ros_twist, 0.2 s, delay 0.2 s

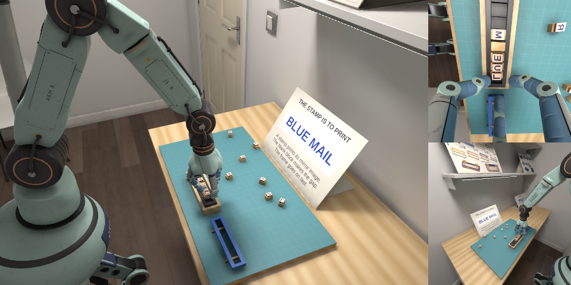R 366 -67 94, 5 -1 -100, 89 -46 5, 32, tips 0 -24 146, 21 12 146, -21 12 146. Base. Camera 169 -698 755, 26 76 -60, 94 -35 -3

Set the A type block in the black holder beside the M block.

twist: {linear: {x: 0.156, y: 0.023, z: 0.001}, angular: {x: -0.40, y: -0.48, z: 1.63}}
gripper: {position: 0.032}
thumb: {thumb_x: 0.000, thumb_y: 0.000, thumb_z: 0.000}
index: {index_x: 0.000, index_y: 0.000, index_z: 0.000}
middle: {middle_x: 0.000, middle_y: 0.000, middle_z: 0.000}
cmd_vel: {linear: {x: 0.000, y: 0.000}, angular: {z: 0.00}}
